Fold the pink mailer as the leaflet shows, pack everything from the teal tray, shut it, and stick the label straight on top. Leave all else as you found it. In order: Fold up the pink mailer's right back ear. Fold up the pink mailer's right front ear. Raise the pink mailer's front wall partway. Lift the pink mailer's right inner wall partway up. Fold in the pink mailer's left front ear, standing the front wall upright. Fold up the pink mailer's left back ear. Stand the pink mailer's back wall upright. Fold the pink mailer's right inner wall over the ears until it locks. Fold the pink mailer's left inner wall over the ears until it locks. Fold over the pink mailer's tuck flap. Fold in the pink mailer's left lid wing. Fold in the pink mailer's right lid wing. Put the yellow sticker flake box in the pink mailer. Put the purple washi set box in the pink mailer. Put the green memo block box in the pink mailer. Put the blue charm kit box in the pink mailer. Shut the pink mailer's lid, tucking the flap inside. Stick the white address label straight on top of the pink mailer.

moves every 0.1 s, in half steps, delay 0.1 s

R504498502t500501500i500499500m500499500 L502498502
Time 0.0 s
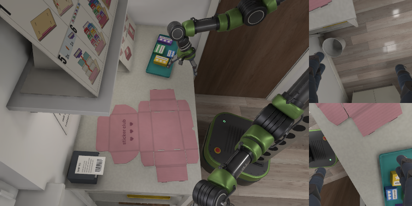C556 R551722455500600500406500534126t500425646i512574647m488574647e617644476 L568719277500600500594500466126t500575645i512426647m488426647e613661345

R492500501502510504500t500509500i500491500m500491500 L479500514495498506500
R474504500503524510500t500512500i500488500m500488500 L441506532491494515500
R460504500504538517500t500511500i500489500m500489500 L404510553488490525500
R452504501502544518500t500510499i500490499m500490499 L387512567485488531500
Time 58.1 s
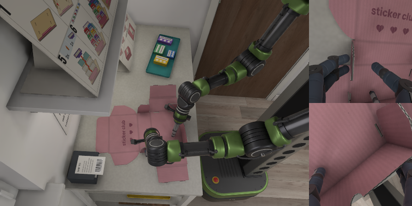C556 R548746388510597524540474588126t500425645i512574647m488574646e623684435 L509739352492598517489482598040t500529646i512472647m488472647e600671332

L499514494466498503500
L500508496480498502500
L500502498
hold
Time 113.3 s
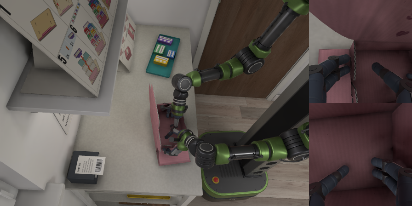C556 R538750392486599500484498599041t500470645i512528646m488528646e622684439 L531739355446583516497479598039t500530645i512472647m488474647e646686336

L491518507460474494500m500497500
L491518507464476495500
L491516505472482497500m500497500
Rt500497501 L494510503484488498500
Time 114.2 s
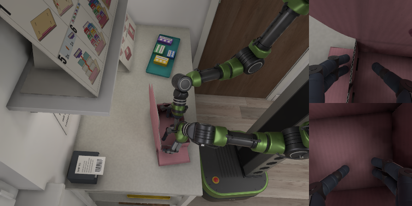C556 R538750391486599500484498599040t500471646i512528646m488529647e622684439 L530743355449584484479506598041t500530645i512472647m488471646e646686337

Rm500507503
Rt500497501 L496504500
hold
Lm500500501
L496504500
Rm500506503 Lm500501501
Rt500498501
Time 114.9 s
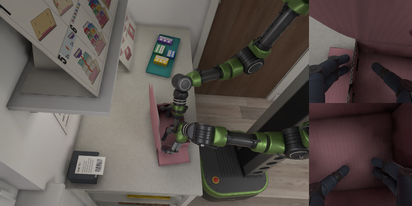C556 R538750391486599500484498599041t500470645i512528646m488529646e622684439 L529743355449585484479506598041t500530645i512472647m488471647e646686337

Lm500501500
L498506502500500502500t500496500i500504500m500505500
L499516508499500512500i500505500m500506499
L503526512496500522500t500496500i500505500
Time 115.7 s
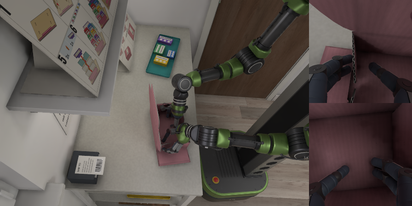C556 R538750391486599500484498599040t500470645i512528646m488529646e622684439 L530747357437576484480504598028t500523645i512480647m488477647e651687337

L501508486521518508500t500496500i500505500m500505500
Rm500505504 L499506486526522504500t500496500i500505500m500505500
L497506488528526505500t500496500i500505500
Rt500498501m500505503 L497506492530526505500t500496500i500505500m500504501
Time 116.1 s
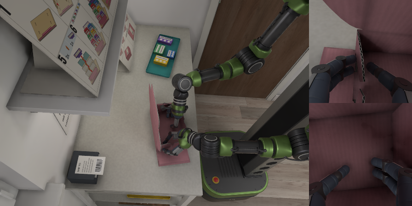C556 R538750391486599500484498599040t500471646i512528646m488529647e622684439 L531748355433574498489493599018t500519645i512485647m488482646e653686337

R502530504 L497506494530526505500t500496500i500505500m500503501
L496506496528524505500t500496500i500505500m500503501
L496506498514512501500t500496500i500505500m500503501
L496506500500498498500t500496500i500506500m500503501
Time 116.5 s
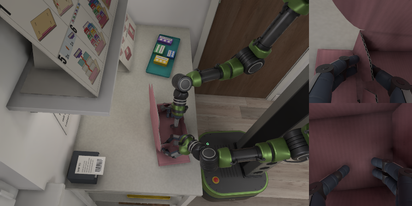C556 R538750391486599500484498599040t500471646i512528646m488529647e622684439 L531748354432571518503478598008t500514645i512490647m488487645e650686336

Rt500498500m500504502 L496506502492492497500t500501500i500500499m500502501
Lt500495498i500504498m500501500
Lt500486493i500511494m500507496
Lt500477487i500518491m500514493
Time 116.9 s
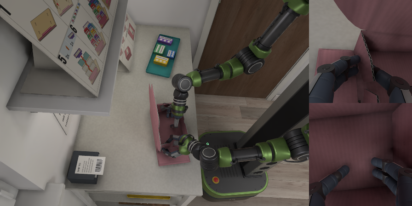C556 R538750391486599500484497599040t500471646i512528646m488529647e622684439 L530748353432572514500481598005t500513645i512492646m488490646e650687336

L498504504t500477487i500520490m500516492
Li500521490m500511495
Lt500479489m500510496
Lt500489495i500511496m500505498
L498498502t500501500i500501500m500500499
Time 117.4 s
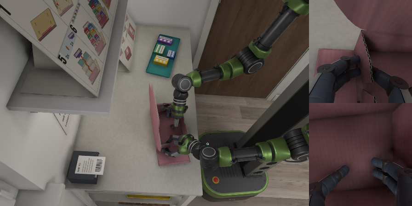C556 R538750391486599500484497599040t500471645i512528646m488529646e622684439 L530748354432572513499481598000t500510643i512492646m488495643e650687337

L498494502496500498500t500502500i500499500m500499500
L496488500490492497500t500503500i500497500m500497500
Rt500499501 L498470500483486492500t500503499i500496499m500496500
Rm500503503 L500448500479480486500t500508500i500489499m500490501
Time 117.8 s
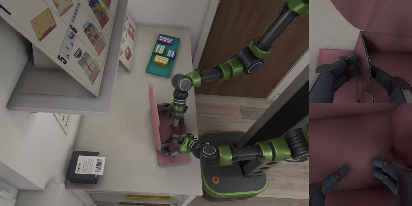C556 R538750391486599500484497599040t500471645i512528646m488529646e622684439 L530747354432573510498484599004t500513644i512490646m488493643e651687337

L506426499478480476500t500516501i500483500m500483503
L509408495481482466500t500513502i500485501m500483503
L512406479486486458500t500509501m500487502
L518414458494490455500m500493501
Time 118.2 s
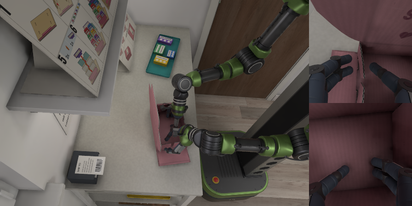C556 R538750391486599500484498599040t500470645i512528646m488528647e622684439 L532735353442582495487496599033t500526645i512475646m488477646e653687337

L519438452500494462500
L514464463
hold
Rt500500501 Lm500499500
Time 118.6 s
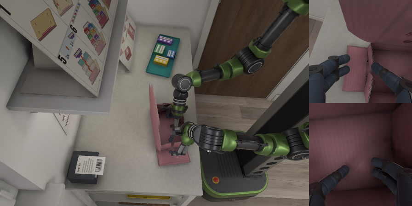C556 R538750391486599500484498599040t500470645i512528646m488528647e622684439 L535726346459591493483500599039t500528645i512472647m488473646e647686336

L498500500500500498500
hold
hold
L515516495501500492500
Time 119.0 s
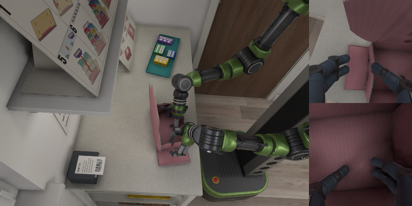C556 R538750391486599500484498599040t500471646i512528646m488529647e622684439 L535725346460591493483500599039t500528645i512472647m488472646e646686336

L533528491504500484500
L547540488504500478500
Rm500502502 L551542487504500474500
L543542492500500474500
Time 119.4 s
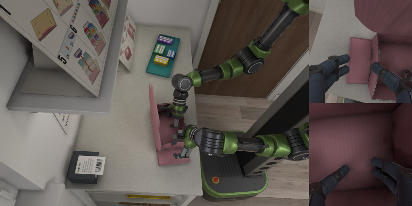C556 R538750391486599500484498599040t500471646i512528646m488529647e622684439 L541729345467594494483500599039t500528645i512472647m488472646e647686336

L532542497499498474500
L524542502497498474500
L519540508495498473500
L512530521495498473500
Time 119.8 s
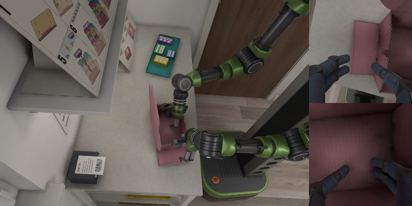C556 R538750391486599500484498599040t500471646i512528646m488529647e622684439 L547736344481598494482503598039t500528645i512472647m488472646e647686336

L507520537493498473500
L503512551497500474500
Rm500501502 L503506557498500476500
L511504553502500480500t500501501
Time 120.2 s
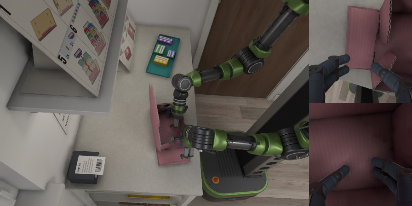C556 R538750391486599500484498599040t500471646i512528646m488529647e622684439 L549739350495599491482508598039t500528645i512472647m488472646e641686337

L516502548501500486500
L520502538t500502501
L521500528
Rt500499500 L520502518
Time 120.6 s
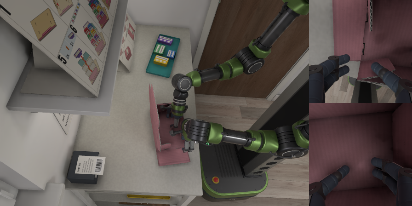C556 R538750391486599500484498599040t500471646i512528646m488529646e622684439 L552740357503600491483509598040t500529646i512472647m488472646e638686338

Rt500499500 L517500512
Rt500499500 Lt500501500
Rt500500501m500501502 L504502502
L491504493504500500500
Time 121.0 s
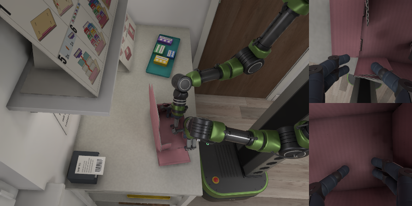C556 R538750391486599500484498599040t500470645i512528646m488529646e622684439 L554739359503600491483509598039t500528646i512472647m488472646e641686338

Rm500500503 L476504482508502503500
Rt500500501 L459504470514502505500t500503500
L451504465516502506500
L460504472512500503500
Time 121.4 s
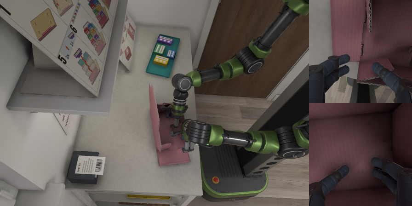C556 R538750392486599500484498599041t500470646i512528646m488528646e622684439 L550740356501600496483504598041t500530646i512472647m488472646e639686337

Rt500501500 Lt500499500
L491502493
hold
Lt500499500
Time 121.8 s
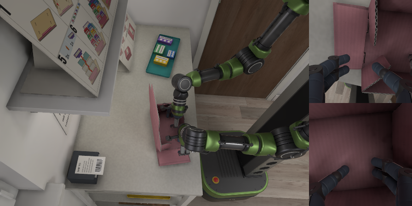C556 R538750391486599500484497599040t500470645i512528646m488528647e622684439 L547740353500600500483500599040t500530646i512472647m488472646e635685337

hold
Rt500502500 L500506500496500500500
Rt500502501 L502512500488500497500
L504520500478500496500
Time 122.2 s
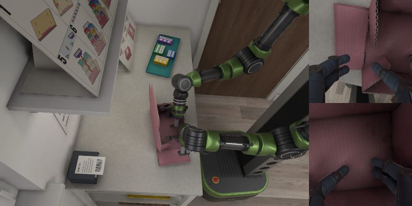C556 R538750391486599501484497599040t500470645i512528646m488528647e622684439 L547740353500600499483501599040t500529646i512472647m488472646e635685337

L506524501474500496500
Rm500500502 L506528503470500495500
L506532503464500495500
L504532502466500495500
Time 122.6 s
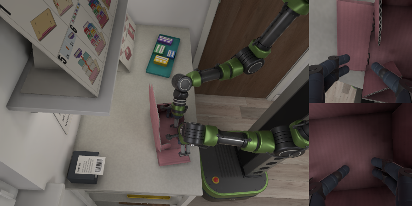C556 R538750391486599500484498599040t500471646i512528646m488529647e622684439 L548744353503599485483515597040t500529646i512472647m488472646e635685338

L500528502472500495500
L500522498482500496500
L501514492
L501508488
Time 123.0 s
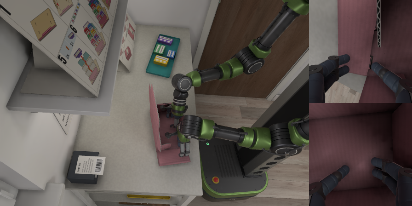C556 R538750391486599500484498599040t500471646i512528646m488529647e622684439 L548748352505595470483530594040t500529646i512472647m488472646e633685339

Rt500502500 L502506484
L502506482
Rm500499501 L502504482
hold
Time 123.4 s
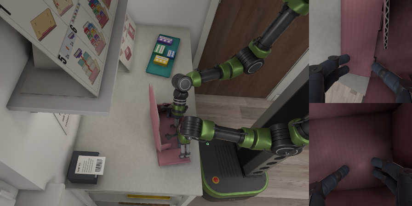C556 R538750391486599500484498599040t500471646i512528646m488528647e622684439 L549748351505595470484530594040t500530645i512472647m488472646e633685339

L501506488
hold
Rm500499502
hold
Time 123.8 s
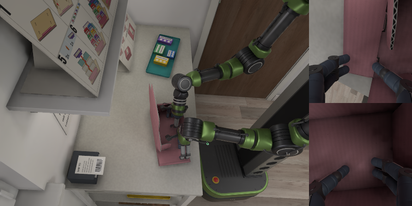C556 R538750391486599500484498599040t500470646i512528646m488528646e622684439 L549748349505595470484530594041t500531646i512472647m488472646e634685339

Lt500498499
L500506498t500497499
L498498500504500500500
L496488504510500501500
L492480503522500504500t500496500
Rt500503500 L488474503532500505500
L484472500540500506500t500499500
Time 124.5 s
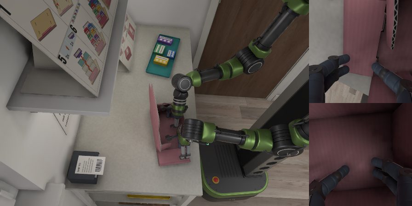C556 R538750391486599500484498599040t500471645i512528646m488529646e622684439 L548747350504597475483526595039t500529645i512472647m488472646e634685338

L482474500544500506500t500501500
Rm500498502 L478474500545500508500
L474476500547500509500t500502500
L474476500547500509500
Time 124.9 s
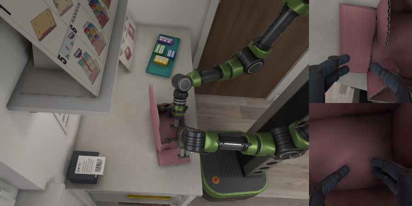C556 R538750391486599500484498599040t500471645i512528646m488529646e622684439 L546742350501600498483502598038t500528645i512472647m488472646e634685336

L474478501547500509500
L475488506545500508500
L477498514543500508500
L478506520542500506500
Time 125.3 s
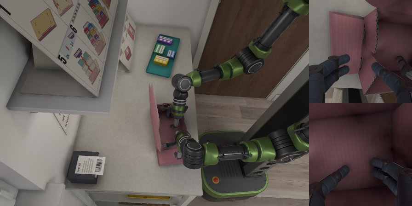C556 R538750391486599500484498599040t500471645i512528646m488529646e622684439 L542739351496597524483476596040t500529645i512472647m488472646e632684334

Rm500497502 L482510524540500506500
L483508533532500505500
L486508541522500504500
L487506547
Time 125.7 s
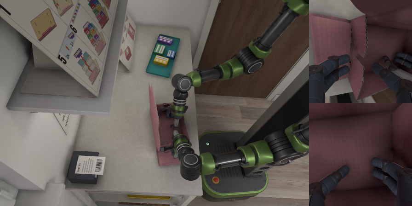C556 R538750391486599500484498599040t500471645i512528646m488529646e622684439 L539739355492589545485455588040t500529645i512472647m488472646e629683332

L489504547506500501500
L492502537
L494500525
Rm500496502 L497502514t500500501
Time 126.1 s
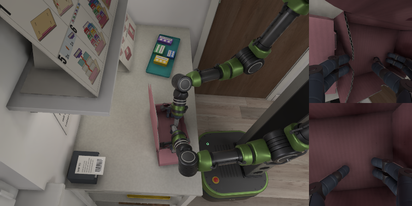C556 R538750391486599500484498599040t500471645i512528646m488529646e622684439 L537740362491587549485450585040t500529645i512472647m488472646e628683333

hold
Lm500500501
hold
hold
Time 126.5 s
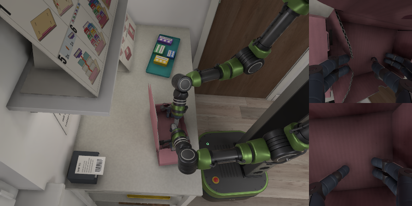C556 R538750391486599500484498599040t500471645i512528646m488529646e622684439 L537740364491587549485450585040t500529646i512472647m488472646e628683333

hold
L502490496495500506500
L507478493489500513500
L513460487478498520500
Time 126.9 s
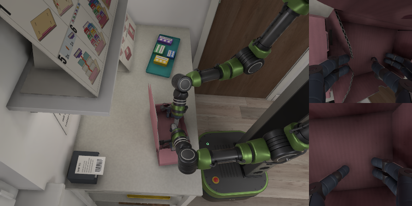C556 R538750391486599500484498599040t500471645i512528646m488529646e622684439 L537739364491587549486450585040t500529646i512472647m488472647e628683333

L516448481468498523500
Rm500496502 L517440469460496522500
L514440455456494520500
Rm500495502 L513452429454492514500
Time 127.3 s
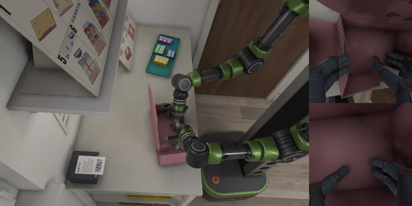C556 R538750391486599500484498599040t500471645i512528646m488529647e622684439 L539732361480591535490462592040t500529646i512472647m488472647e638685335

L511466411457490508500
L507480426470492503500
L502492456
L500498484
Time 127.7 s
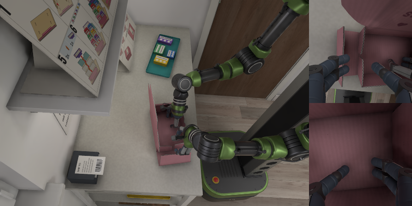C556 R538750391486599500484497599040t500470646i512528646m488528647e622684439 L542725348473595512487484598040t500529646i512472647m488472647e643686335

Rt500504501
hold
hold
L496512498492498499500t500494500i500505500m500506500
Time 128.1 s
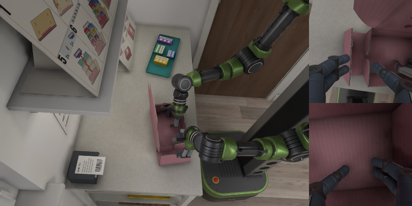C556 R538750391486599500484498599040t500471646i512528646m488528647e622684439 L542725346473596509486486598040t500529646i512472647m488472647e643686335

Rt500503500 L497520494482496498500
L497530492476494496500t500494500i500505500m500506500
Rt500503499m500495501 L497534490472494495500t500494500i500505500m500507500
L499544488470492495500t500494500i500505500m500506500
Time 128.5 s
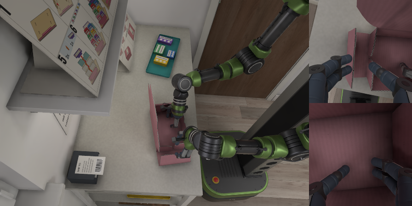C556 R538750391486599500484498599040t500471646i512528646m488528647e622684439 L542728345474596500484495599029t500523646i512477647m488478647e644686336

L500556484468492495500t500494500i500505500m500507500
L502564482470492495500t500494499i500505500m500507499
L502564480474492496500t500494500i500505500m500507500
Rm500496501 L499546486482494496500t500494500i500505500m500506500
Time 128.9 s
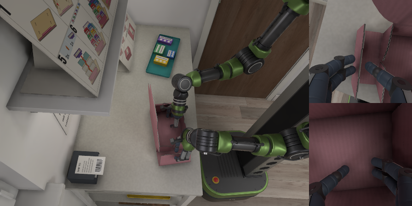C556 R538750391486599501484497599040t500470646i512528646m488528647e622684439 L542737341477596483480512597015t500516646i512482647m488485647e644686336

L499526492t500495500i500505500m500506500
Lt500494500i500505500m500506500
Rt500504500 L498504500t500494500i500505500m500501499
Rm500495501 Lt500499500i500505500
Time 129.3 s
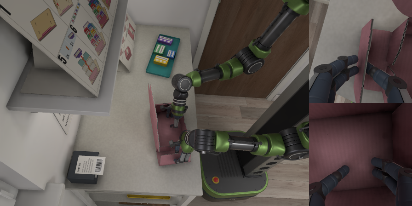C556 R538750391486599500484497599040t500471645i512528646m488528647e622684439 L542741340478595477478518596004t500510646i512488647m488491648e644686337

Li500505500
Li500505500
Lt500496499i500501499m500502499
Lt500492497i500502498m500505498
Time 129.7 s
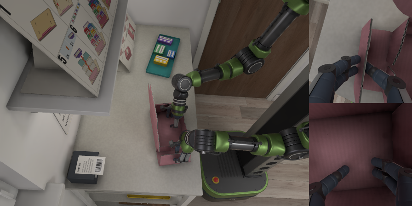C556 R538750391486599500484497599040t500471645i512528646m488528647e622684439 L542741340478595477478518596002t500510646i512492647m488490647e644686337

Lt500489495i500504497m500507497
Lt500491496i500506497
Lm500508497
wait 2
L498488504
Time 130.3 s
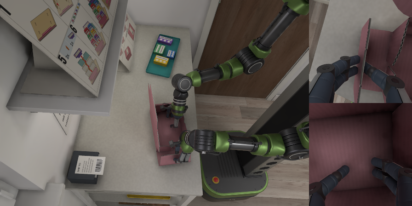C556 R538750391486599500484497599040t500471645i512528646m488528647e622684439 L542741340478595477478518596000t500507645i512492646m488490646e644686337

L497476508
L497462514
Rt500505500 L496456518
L494454524
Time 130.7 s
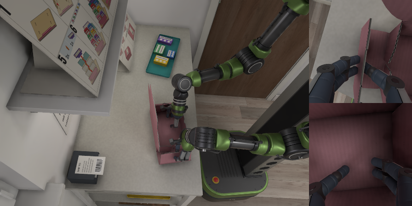C556 R538750391486599500484498599040t500471645i512528646m488528647e622684439 L542737341478595477478518596000t500507645i512492646m488490646e644686337

L493458529
L492462541
Rm500494500 L489468549
L489474555
